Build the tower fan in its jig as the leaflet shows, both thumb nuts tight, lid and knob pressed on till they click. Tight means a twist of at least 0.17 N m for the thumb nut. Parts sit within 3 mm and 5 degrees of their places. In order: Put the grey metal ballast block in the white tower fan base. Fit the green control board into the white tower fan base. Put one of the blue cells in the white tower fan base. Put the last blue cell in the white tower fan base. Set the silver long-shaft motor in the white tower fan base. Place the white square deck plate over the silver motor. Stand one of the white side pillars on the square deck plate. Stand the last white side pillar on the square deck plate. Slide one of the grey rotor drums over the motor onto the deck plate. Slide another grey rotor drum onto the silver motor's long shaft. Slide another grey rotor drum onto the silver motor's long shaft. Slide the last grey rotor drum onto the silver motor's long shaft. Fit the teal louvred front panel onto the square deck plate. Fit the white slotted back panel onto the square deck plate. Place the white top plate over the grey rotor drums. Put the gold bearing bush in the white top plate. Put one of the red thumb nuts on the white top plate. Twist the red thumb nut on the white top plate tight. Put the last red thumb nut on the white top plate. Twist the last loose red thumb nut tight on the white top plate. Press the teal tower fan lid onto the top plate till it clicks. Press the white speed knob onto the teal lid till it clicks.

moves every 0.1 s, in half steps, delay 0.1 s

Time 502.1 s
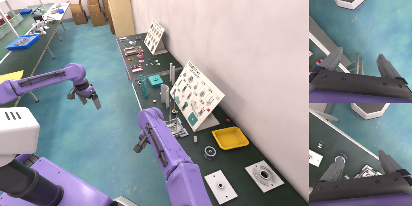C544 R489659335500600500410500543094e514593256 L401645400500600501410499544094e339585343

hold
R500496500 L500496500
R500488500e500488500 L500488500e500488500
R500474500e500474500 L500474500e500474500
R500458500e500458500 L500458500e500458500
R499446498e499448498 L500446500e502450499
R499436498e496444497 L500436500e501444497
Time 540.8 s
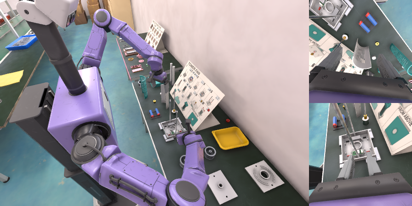C544 R525687376483564575597499523034e509608271 L499656438510599507427503568094e429556467

R563478410501544502500e450476431 L477602478511548490500
R565480409500546500500e448474435 L477602478511546490500
R565480409500546500500 L477600478509546491500
R565482409500546500500 L477598478509546491500
R563480410500546500500 L481582481507540492500
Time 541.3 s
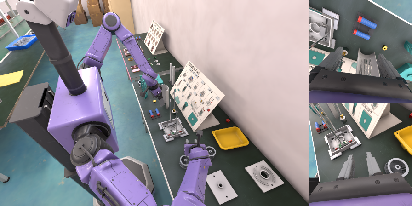C544 R539682355509564576599500488034e495603253 L494679433520598509457501590094e442561463

R562482411498544501500 L484564486505530493500
R551484426498538501500 L491538491503518496500
R542488442500530500500 L494518497
R525492466500518500500
hold
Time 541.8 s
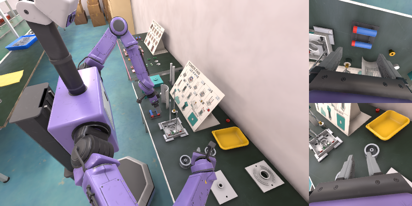C544 R549679340528564572593500463034e487601246 L492688431524597508470499596094e448564461

hold
hold
hold
L501520502500500500491
L502538504499502498500
L502556504
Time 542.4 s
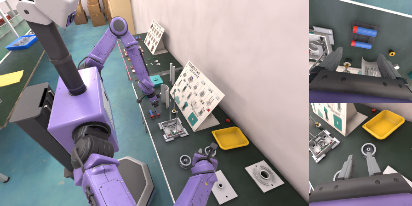C544 R550679340529564571592500462034e487601246 L492689431524597508470499595085e449566461

L502558504
L501550502
L497538499
L499520498
L499510498
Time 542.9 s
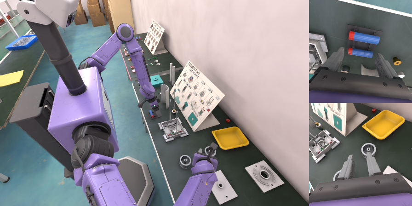C544 R550679340529564571593500462034e487601246 L492700432525597507471500596085e454574463

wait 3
L500498500500500500460
L500498500500500500460
L500500500500500500460
hold
hold
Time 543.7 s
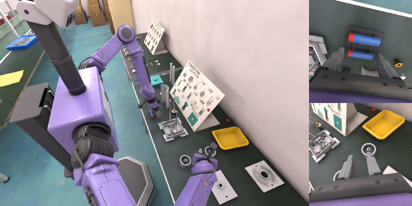C544 R550679340529564571593500462034e487601246 L492700432525597507471500596085e455574463

L500500500500500500460
L500500500500500500490
L500498500500500500490
L500500500500500500490
hold
L498500501
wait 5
L503476489
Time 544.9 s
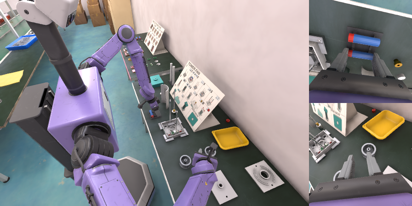C544 R550679340529564571593500462034e487601246 L492700432525597507471500596064e455574463

L509454475
L523442440
R499500498 L533448408
L543464385
L548478373500498500500
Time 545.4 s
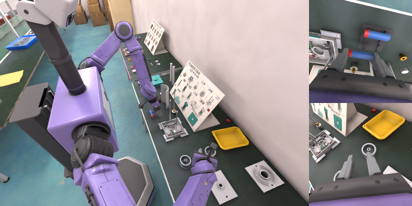C544 R550679340529564571593500462034e487601246 L497691419525597508471500596064e457568454

L547498371
L545510375
L538518392
L529518414
L518512448
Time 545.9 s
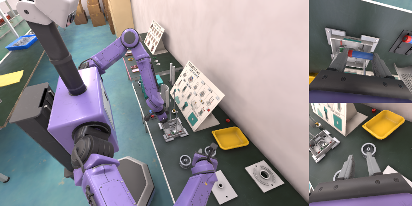C544 R550679340529564571592500462034e487601246 L506692395524597508470499595064e467574438

L509506475
hold
hold
hold
hold
L499502503
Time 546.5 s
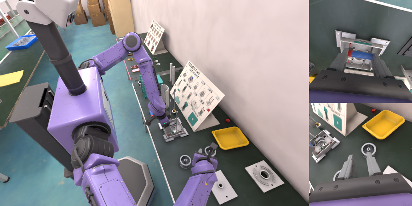C544 R550679340529564571593500462034e487601246 L507693392525597508470500595064e469576436

L499506503
L499512503
L501514502
L503514501
L503512501500502500500
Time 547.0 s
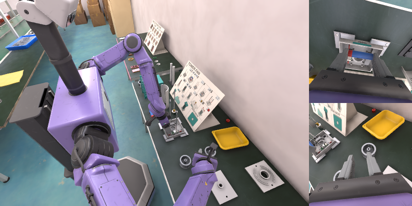C544 R550679340529564571593500462034e487601246 L507695392525597508470500595064e469577436

L500512500
L498514501
L498514501
L501514502
L501514502
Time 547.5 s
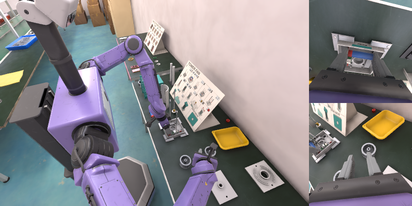C544 R550679340529564571593500462034e487601246 L507698392525597508471500596064e470579435

L500512500
L500512500
L500512500
L500512500
hold
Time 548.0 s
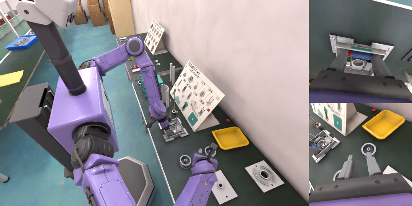C544 R550679340529564571593500462034e487601246 L507700392525597508471500596064e471581435

L500500500
hold
hold
hold
hold
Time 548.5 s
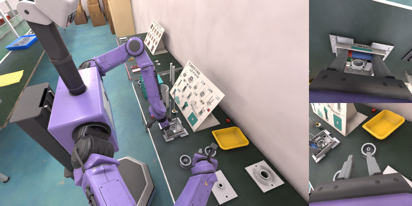C544 R550679340529564571593500462034e487601246 L507700392525597508471500596064e471581435

hold
L500500500500500500514
L500500500500500500508
hold
hold
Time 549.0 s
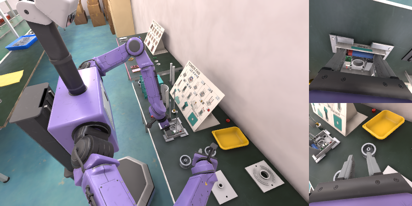C544 R550679340529564571593500462034e487601246 L507700392525597508471500596072e471581435

L497488499
L495466498
L476450506498500505500
L449448520497500511500
L418460537493500522500
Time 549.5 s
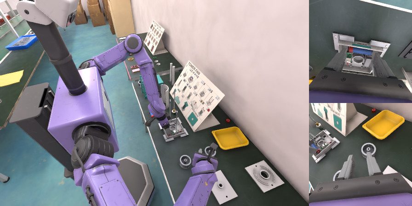C544 R550679340529564571593500462034e487601246 L505695393524597507471500596072e469578436

L395474549492500527500
L383484557490500532500
L376490561490500532500
L374492562491500534500
L373492560491500534500
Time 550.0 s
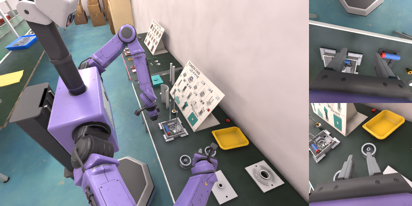C544 R550679340529564571593500462034e487601246 L481690404503600500471500596072e458571455

L373492560489500535500
L375492559489500535500e434498576
L387492555490500532500
L404494546494500528500
L434496533497500520500
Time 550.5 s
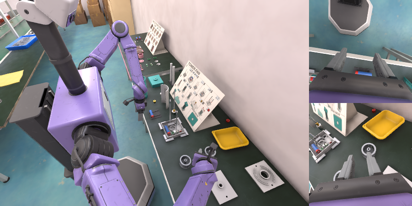C544 R550679340529564571593500462034e487601246 L457688416480598493471501596072e445571470

L462498518
hold
L496500502499500503500
hold
hold
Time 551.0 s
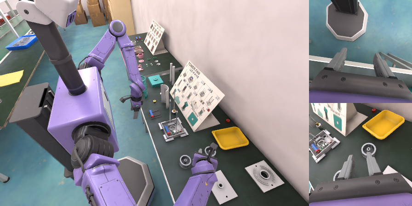C544 R550679340529564571593500462034e487601246 L452688418475597492471500596072e442571472

hold
B501500500
B509500500
B524500500
B541500499
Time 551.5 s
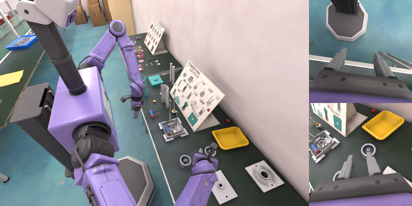C544 R552678341529564571593500462034e490601247 L454687419476597493471500596072e446571473

B552500499
B556500499
B551500499
B539500499
B522500500
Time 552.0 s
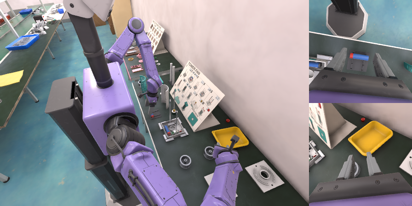C544 R578680349529564571592501462034e513601255 L480688428475596492471500596072e469571481

hold
hold
hold
hold
hold
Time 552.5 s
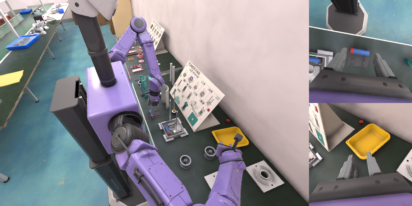C544 R578679349529564571592500462034e515601256 L480688428475597492471500596072e471571482

L503520501500500500513
L501538502
L498554501
L501558502
L500550500
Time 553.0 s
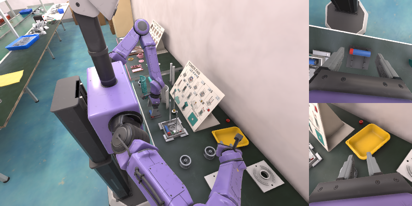C544 R578679349529564571592500462034e515601256 L481694428475597493471500596085e475574481

L500538500
L500522500
hold
hold
hold
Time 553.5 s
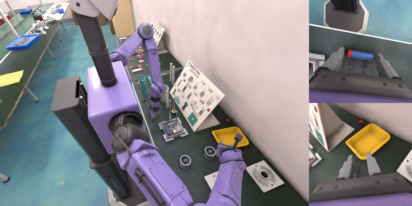C544 R579679350529564571592500462034e515601256 L481700428475597492471500596085e480579480

L500500500500500500460
L500500500500500500460
L500500500500500500460
L500500500500500500490
L500500500500500500490
L500500500500500500490
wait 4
L504472503
L508442507
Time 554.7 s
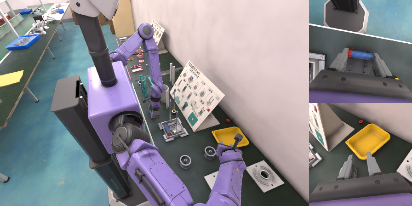C544 R579679350529564571592500462034e515601256 L481700429475597492471500596064e479579480

L519404515
L528386524
L534374530e401436523
L536370531499500503500e402444516
L537368532e407450508
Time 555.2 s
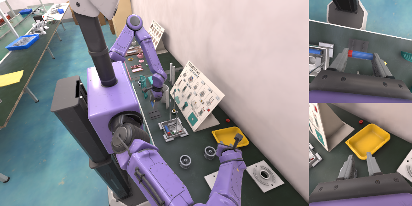C544 R578679350529564571592500462034e515601256 L487677433476597492471500596064e461566485

L537368532
L537368532
L539370531e436480502
L545372526e457498509
L555378518e485514515
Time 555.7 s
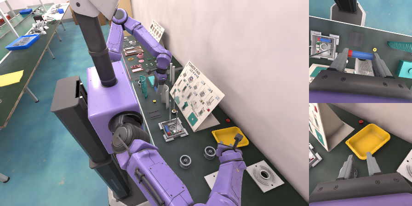C544 R578679350529564571592500462034e515601256 L495650440475597492471500596064e445561486

L574400495e532510501
L594428468
L609462440
L615484423
L616500416
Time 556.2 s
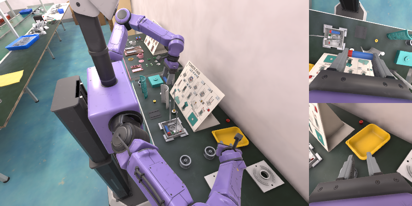C544 R579679350529564571592500462034e515601256 L513635434474596493471499596064e459560481

L611512414
L594538417498498496500
L570568418
L536598427e574540456
L508618437
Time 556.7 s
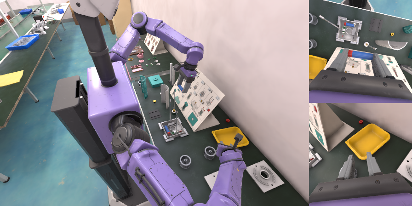C544 R579679350529564571592500462034e515601256 L531644417474596493470499595064e480565467

L490628447
L480632449
L478632450
L478632450e551560468
L480632449
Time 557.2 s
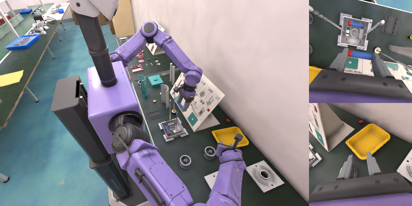C544 R579679350529564571592500462034e515601256 L528671406475596492470500596064e491576462

L481628451
L482612457
L485588467
L490554481
L494526489
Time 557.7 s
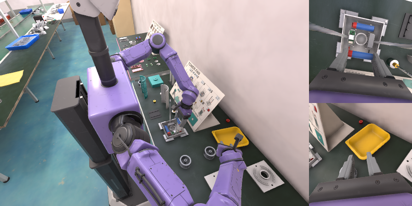C544 R579679350529564571592500462034e515601256 L525692398475597492470500596064e499588456

hold
hold
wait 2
L500504500
L500508500
L501512502
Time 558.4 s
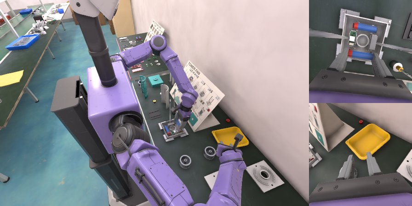C544 R579679350529564571592500462034e515601256 L525694398475597492470500595064e499589456

L501514502
L501514502
L501514502
L501514502
L501514502
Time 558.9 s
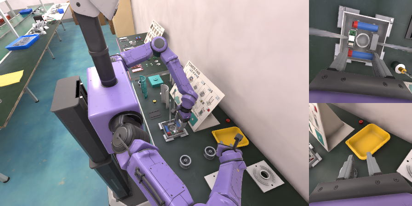C544 R579679350529564571592500462034e515601256 L525697398475597492470500595064e500591455

L500514500500502500500
L500512500
L498512501
L498512501
L498514501
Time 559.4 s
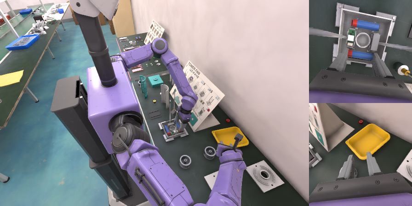C544 R579679350529564571592500462034e515601256 L525700398475597492471500596064e500593455

L500514500
hold
L500500500
hold
hold
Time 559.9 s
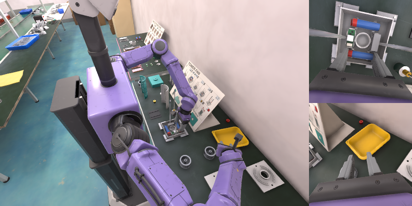C544 R578679350529564571592500462034e515601256 L525701398475597492471500596064e501594455

hold
hold
hold
L500500500500500500514
L500500500500500500508
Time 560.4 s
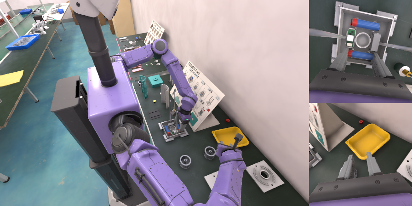C544 R579679350529564571592500462034e515601256 L525701398475597492471500596064e501594455

hold
hold
L500496500
L503476501
L505450502500498500500
L507420510502492499500
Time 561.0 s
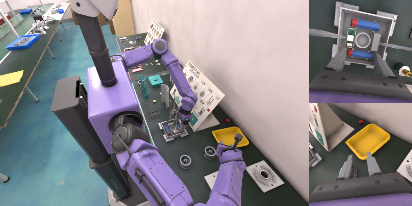C544 R579679350529564571592500462034e515601256 L525699398475597492471500596072e500592455

L504402516504484498500
L500386525504474495500
L496378531505468493500e444412543
L495372537505464493500e435410543
L493372538505462493500e428414540
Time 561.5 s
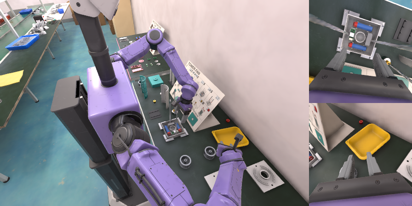C544 R579679350529564571592500462034e515601256 L526677402480598491457499590072e491576463

L493372538506462494500e425424537
L493372538505460493500e421430535
L493374542506456494500e418436532
L490382550508450494500e414440530
L489406560511440492500e416450524
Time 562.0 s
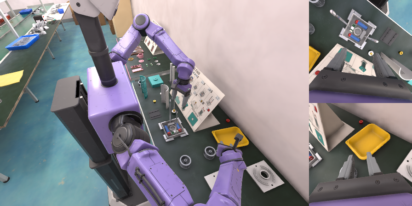C544 R579679350529564571592500462034e515601256 L524650411489599490433500574072e474561471

L488432567514434493500e421458521
L488462572514430493500
L488480572515430494500
L490494562513440495500
L492498549512454496500
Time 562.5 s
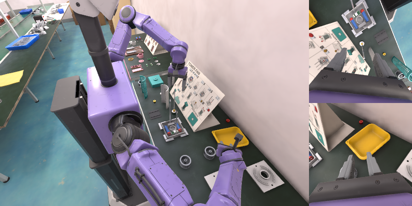C544 R578679350529564571592500462034e515601256 L522639424498600496406499535072e460555475

L495500530508472498500
hold
hold
hold
L500522504500500500460
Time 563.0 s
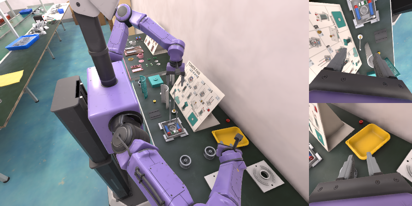C544 R579679350529564571592500462034e515601256 L521639429500600500402500519072e457554475

L501546506499500498460
L502566508500500500464
L503572505e530516500
L501574502e532516497
L497572499e532516497
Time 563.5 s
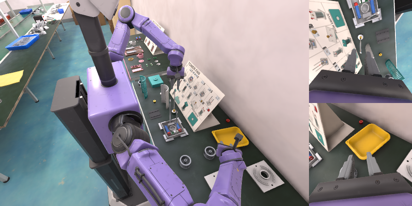C544 R579679350529564571592500462034e515601256 L521648431500600500402500519025e461556476

L497562499
L498546501
L500528500
hold
hold
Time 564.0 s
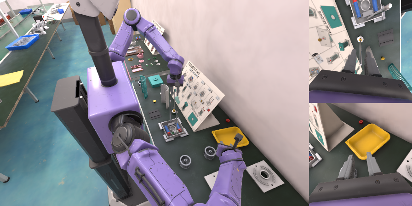C544 R579679350529564571592500462034e515601256 L521660430500600500402500519025e467560475

hold
L500500500499500498475
hold
hold
hold
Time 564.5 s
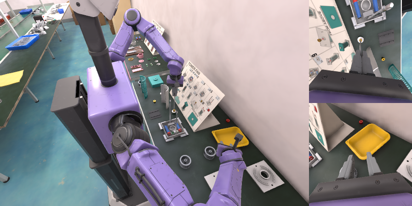C544 R579679350529564571592500462034e515601256 L521660430500600500402500519006e467560476

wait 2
L509474491500498500500
L518450479500494500500
L537428458500486500500
L552422441500480500500
L564420428499476498500
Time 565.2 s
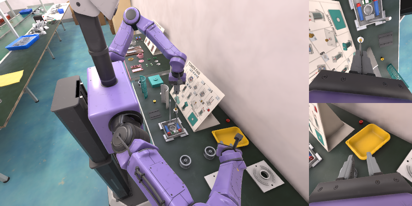C544 R578679350529564571592500462034e515601256 L526651425500600500401500513006e468557472

L565422423499476498500e535478434
L548434416499470498500
L522454409500466500500
L478490412500466500500
L441524423500468500500
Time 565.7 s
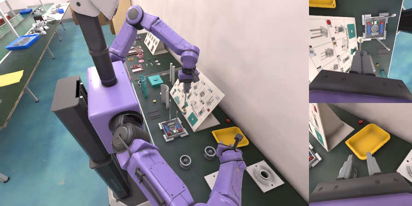C544 R579679350529564571592500462034e515601256 L534639407500600500400500491006e475553458

L416550436500470500500e493484474
L408556447500472500500
L419552457500478500500
L437540466500482500500
L462524479
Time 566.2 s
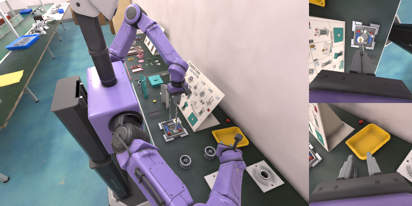C544 R578679350529564571592500462034e515601256 L518649396501600500404501473006e474551453

hold
hold
L498500501
hold
hold
L501514502
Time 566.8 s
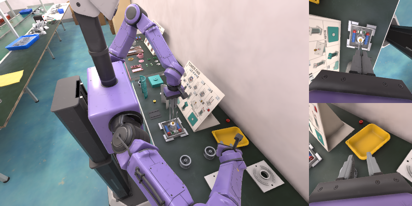C544 R579679350529564571592500462034e515601256 L516651395500600500404500471006e474550452

L503528501
L504534503
L503528501
L500520500
L500516500
